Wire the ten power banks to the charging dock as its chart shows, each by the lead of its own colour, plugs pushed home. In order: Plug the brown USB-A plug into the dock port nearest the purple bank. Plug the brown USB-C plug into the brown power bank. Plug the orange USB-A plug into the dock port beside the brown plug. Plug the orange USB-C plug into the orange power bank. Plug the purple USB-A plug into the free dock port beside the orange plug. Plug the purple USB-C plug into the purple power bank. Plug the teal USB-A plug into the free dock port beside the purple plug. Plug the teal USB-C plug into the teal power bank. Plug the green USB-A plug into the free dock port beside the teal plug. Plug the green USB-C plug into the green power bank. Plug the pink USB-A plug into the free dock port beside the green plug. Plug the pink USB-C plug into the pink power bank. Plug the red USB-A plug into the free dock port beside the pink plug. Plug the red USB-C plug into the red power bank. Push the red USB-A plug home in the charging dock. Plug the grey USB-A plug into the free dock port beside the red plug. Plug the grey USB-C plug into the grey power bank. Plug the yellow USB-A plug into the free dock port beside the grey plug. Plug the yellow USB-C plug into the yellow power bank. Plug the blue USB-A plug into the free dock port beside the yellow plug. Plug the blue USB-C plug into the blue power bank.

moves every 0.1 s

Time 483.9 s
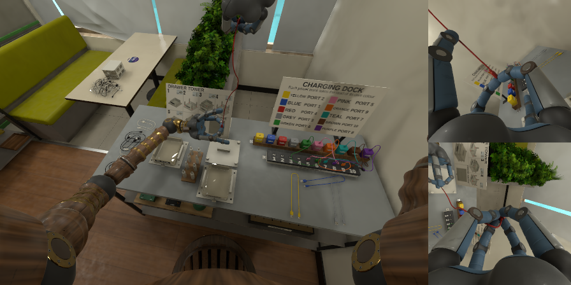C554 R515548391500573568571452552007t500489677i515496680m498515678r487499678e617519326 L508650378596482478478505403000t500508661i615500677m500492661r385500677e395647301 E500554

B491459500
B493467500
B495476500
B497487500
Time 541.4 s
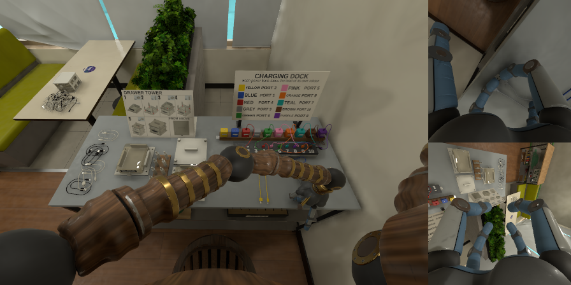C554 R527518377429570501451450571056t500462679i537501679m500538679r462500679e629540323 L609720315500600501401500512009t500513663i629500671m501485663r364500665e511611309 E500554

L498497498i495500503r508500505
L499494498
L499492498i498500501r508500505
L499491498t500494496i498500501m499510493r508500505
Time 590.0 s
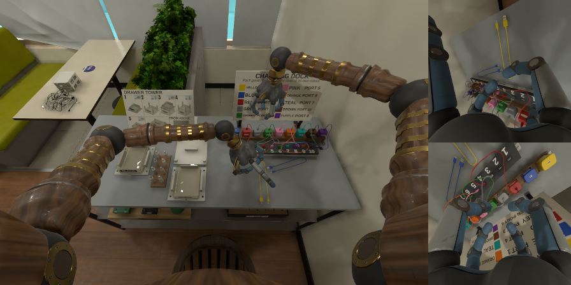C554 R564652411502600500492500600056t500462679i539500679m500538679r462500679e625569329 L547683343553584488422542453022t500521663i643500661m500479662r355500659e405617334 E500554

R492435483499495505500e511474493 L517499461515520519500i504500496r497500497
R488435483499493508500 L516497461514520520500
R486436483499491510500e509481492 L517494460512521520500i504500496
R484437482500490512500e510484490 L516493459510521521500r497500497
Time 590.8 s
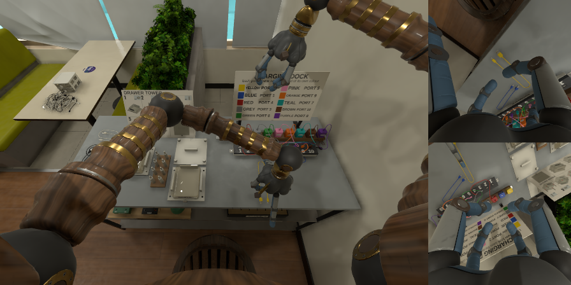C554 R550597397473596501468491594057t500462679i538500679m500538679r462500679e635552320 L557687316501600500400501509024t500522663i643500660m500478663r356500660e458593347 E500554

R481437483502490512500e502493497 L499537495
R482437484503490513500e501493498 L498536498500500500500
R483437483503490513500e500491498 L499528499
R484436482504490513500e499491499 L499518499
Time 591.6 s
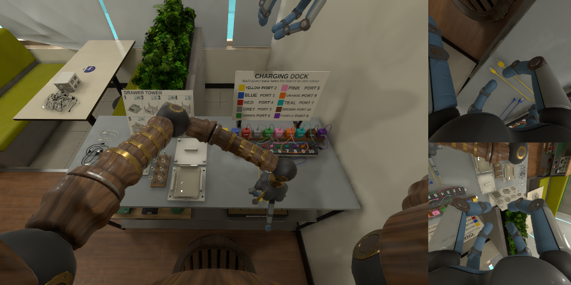C554 R536541383441581501451464579057t500462679i538500679m500538679r462500679e635541317 L557702315500600500400500509024t500522663i643500660m500478663r356500660e462601343 E500554

R483439483505492512500
R484443484505493511500e491492507
R487456488505494509500e493493505
R491471491503496507500e495497504
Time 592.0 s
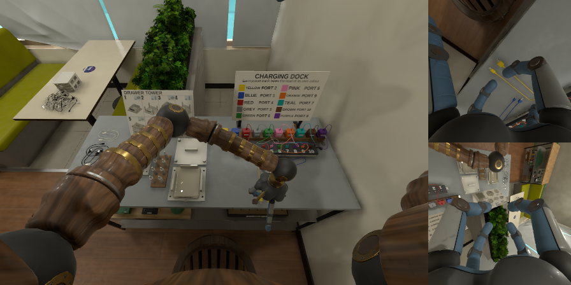C554 R530520377431572500449451571057t500462679i538500679m500538679r462500679e632537319 L557703315500600500400500509024t500522663i643500660m500478663r356500660e462601343 E500554

R495486496501498504500
R498495499
hold
R498499498
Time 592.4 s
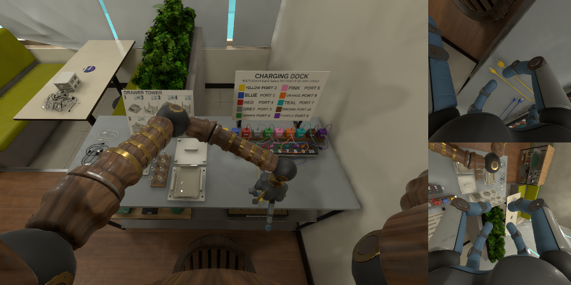C554 R529518376429571500450450571057t500462679i538500679m500538679r462500679e632536319 L557702315500600500400500509024t500522663i643500660m500478663r356500660e462601343 E500554

hold
hold
R498499498
R497499498 L498499499
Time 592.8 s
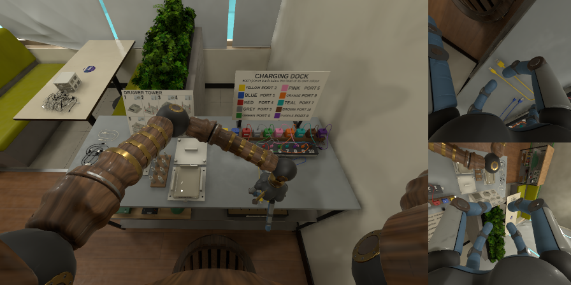C554 R529518376429571500450450571057t500462679i538500679m500538679r462500679e632537319 L557702315500600500400500509024t500522663i643500660m500478663r356500660e462601343 E500554

hold
hold
hold
L499506498
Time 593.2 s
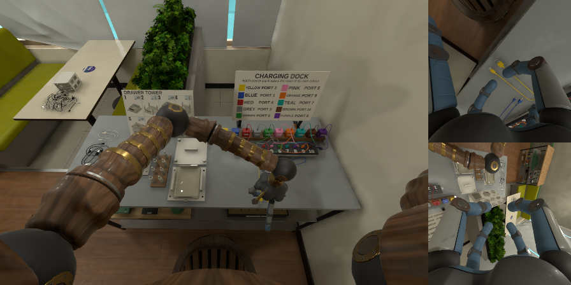C554 R529518376429571500450450571057t500462679i538500679m500538679r462500679e632537319 L557703315500600500400500509024t500522663i643500660m500478663r356500660e461601343 E500554

L499513497
L498520495
L498524495
L498525495
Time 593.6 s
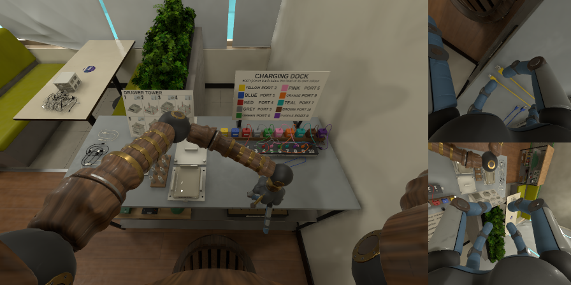C554 R529518376429571500450450571057t500462679i538500679m500538679r462500679e632536319 L556712314499600500400500509024t500522663i643500660m500478663r356500660e462607341 E500554

L499522497e503511494
L499517498e503507496
R499500498 L499512499e502506497
L499508499e501505497
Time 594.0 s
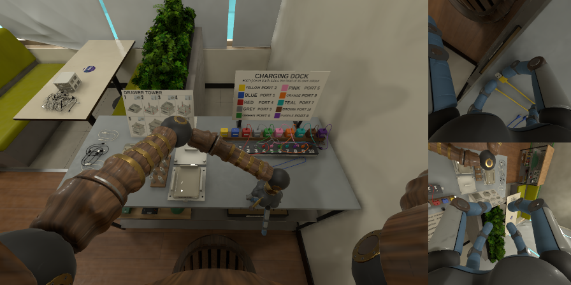C554 R529518376429571500450450571057t500462679i538500679m500538679r462500679e632537319 L556719314500600500400500509024t500522663i643500660m500478663r356500660e463610339 E500554

L499504499e501503498
Le501501499
hold
hold
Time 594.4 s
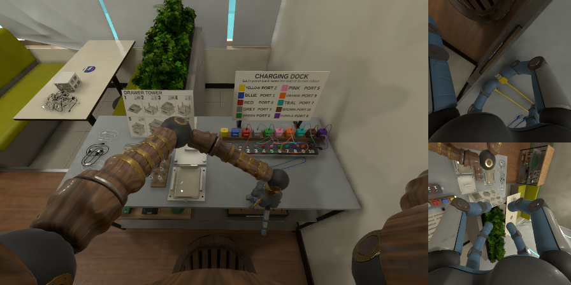C554 R529518376429571500450450571057t500462679i538500679m500538679r462500679e632537319 L557720314500600500400500509022t500522663i643500660m500480662r356500660e463611339 E500554

Lm499498502
Lt500498500i503500497m500500502r498500498
Lt500495500m500503501
Lm500504501
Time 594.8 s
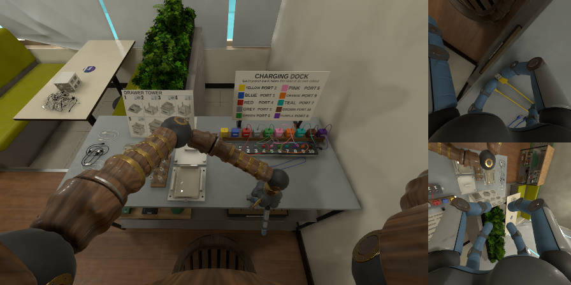C554 R529518376429571500450450571057t500462679i538500679m500538679r462500679e632537319 L557720314500600500400500509019t500520663i642500661m500481662r357500660e463611339 E500554

Lt500495500m500504501
Lt500495500m499504501
Lt500495500m499504500
Lt500500499m499500500
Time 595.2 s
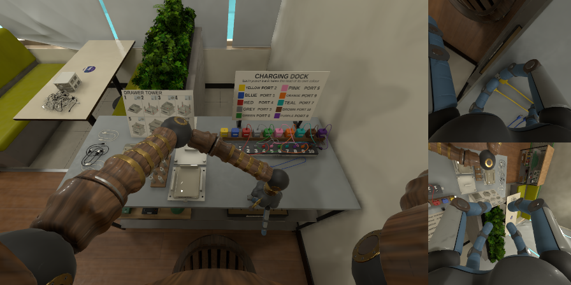C554 R529518376429571500450450571057t500462679i538500679m500538679r462500679e632537319 L557720313500600500400500509009t500514663i642500661m501485663r357500660e463611339 E500554

Lt500498497i502500498m499505496r498500498
Li500500499r501500500
Lt500497498i499500500r501500501
Lt500497498i500499500m500505497r501500501
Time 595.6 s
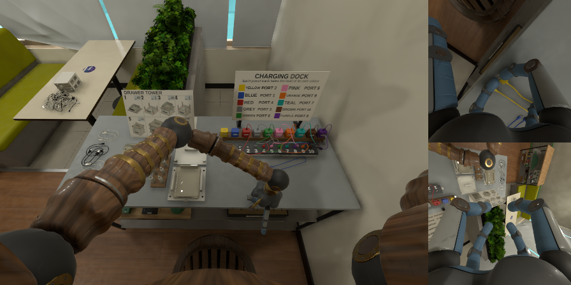C554 R529518376429571500450450571057t500462679i538500679m500538679r462500679e632537319 L557720314500600500400500509009t500514662i637500665m500486662r359500662e463611339 E500554

Lt500496498i501500499m500506496r502500501
Li501500499m500507496r503500503
Lt500495497i500500499m500508495r504500503
Li499500500r508500506
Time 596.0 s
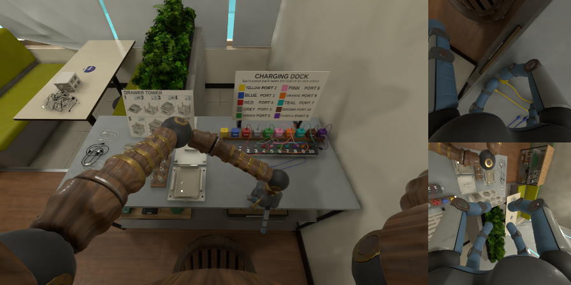C554 R529518376429571500450450571057t500462679i538500679m500538679r462500679e632537319 L557720314500600500400500509009t500514662i633500668m500486662r360500662e463611339 E500554

L499499498t500494496i499500500m500509494
L499497498i501500500m500510493r508500506
L499495499t500493495i501500499r508500506
L499493499r508500506
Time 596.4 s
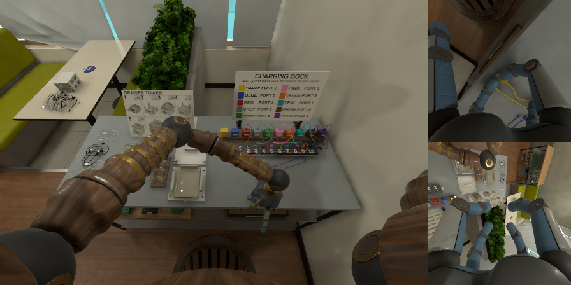C554 R529518376429571500450450571057t500462679i538500679m500538679r462500679e632537319 L557719313500600500400500509009t500514662i630500670m501485663r366500667e463611339 E500554

L499491499t500496498i497500501m499507496r508500505
L499491500i494500504r507500504
L499492500i493500504m500506496r505500503
L499494499i493500504r506500503
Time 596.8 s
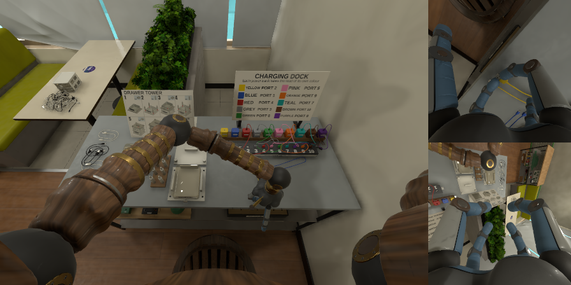C554 R529518376429571500450450571057t500462679i538500679m500538679r462500679e632537319 L556716313500600500400500509009t500514663i626500673m500486663r374500672e463609340 E500554

L499496499i497500502r506500503
Li497500501
Lr505500502
hold
Li497500501r504500502
Li496500502m500507495r503500501
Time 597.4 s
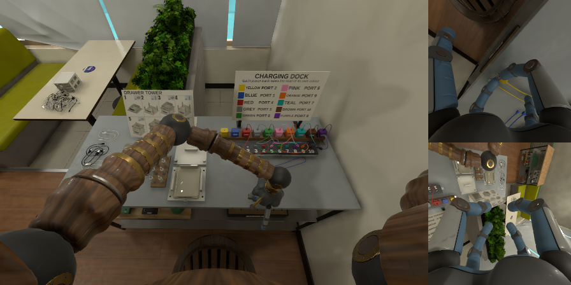C554 R529518376429571500450450571057t500462679i538500679m500538679r462500679e632537319 L556715313500600500400500509009t500514663i620500675m500485663r382500676e462609340 E500554

L499499499
L499494499
L499488499
L499478499e499488506
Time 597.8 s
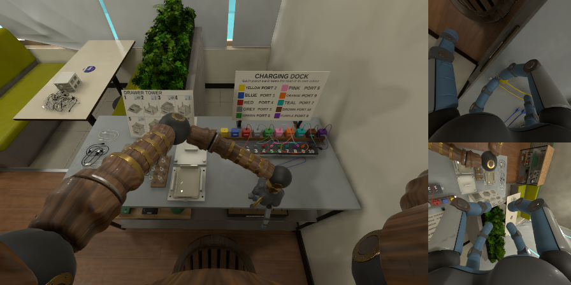C554 R529518376429571500450450571057t500462679i538500679m500538679r462500679e632537319 L556713313500600500400500509009t500514663i616500677m500486663r385500677e462608341 E500554

R498499498 L499468499500499500500e499482508
L500457499t500495497m500508495e498478509
L499450499t500494496m500509494e498476509
L499445499t500493495m500510493e497472510
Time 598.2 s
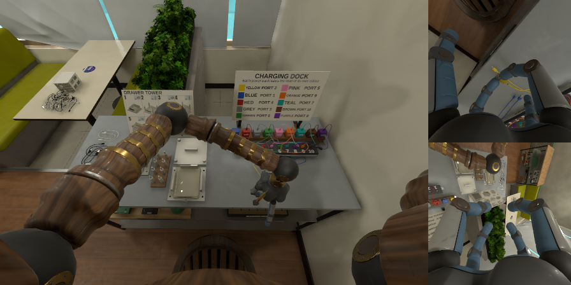C554 R529518376429571500450450571057t500462679i538500679m500538679r462500679e632537319 L556695313500600500400500508009t500514663i616500677m500485663r385500677e461598345 E500554

L499443499t500493494m500512491e499471509
L499443499t500492494m500514490e499471508
L499443499t500491493m500515489e499470507
L499442499500500500500e499470506
